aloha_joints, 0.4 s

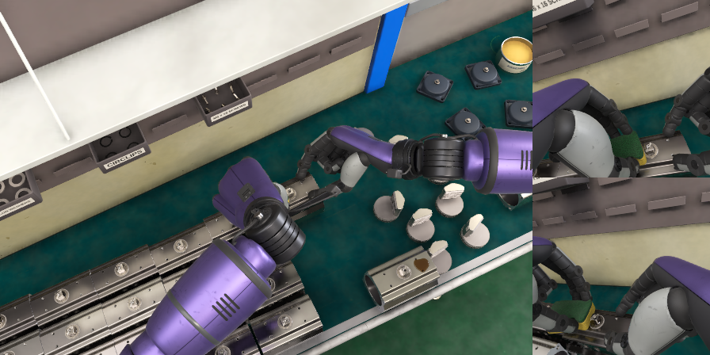R joints 86 50 -86 106 60 -36 89, 854 -133 117, 5 71 -70, 100 -7 -1, 20, tips 28 50 217, 27 115 219, 11 77 116, -18 73 103, -38 71 94. L joints 92 20 -83 95 50 -79 93, 868 -27 137, 8 -28 -96, -98 -18 -2, 44, tips 26 -43 218, 42 -113 220, 11 -114 220, -17 -71 113, -37 -69 102. Torso joints 391. Camera 420 196 1322, 38 -18 -91, -50 -87 -3
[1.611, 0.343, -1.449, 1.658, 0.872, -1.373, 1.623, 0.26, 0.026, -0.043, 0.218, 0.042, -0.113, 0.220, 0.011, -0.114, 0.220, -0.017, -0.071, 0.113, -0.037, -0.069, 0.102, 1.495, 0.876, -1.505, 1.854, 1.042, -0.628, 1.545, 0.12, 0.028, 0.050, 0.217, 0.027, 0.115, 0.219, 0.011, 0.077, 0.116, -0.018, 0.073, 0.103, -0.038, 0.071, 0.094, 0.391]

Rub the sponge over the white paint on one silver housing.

[1.611, 0.359, -1.459, 1.708, 0.860, -1.387, 1.659, 0.17, 0.026, -0.050, 0.217, 0.041, -0.110, 0.219, 0.011, -0.111, 0.219, -0.017, -0.071, 0.113, -0.037, -0.069, 0.102, 1.493, 0.870, -1.513, 1.846, 1.058, -0.633, 1.535, 0.10, 0.027, 0.051, 0.217, 0.027, 0.113, 0.218, 0.011, 0.077, 0.116, -0.018, 0.073, 0.103, -0.037, 0.071, 0.095, 0.392]
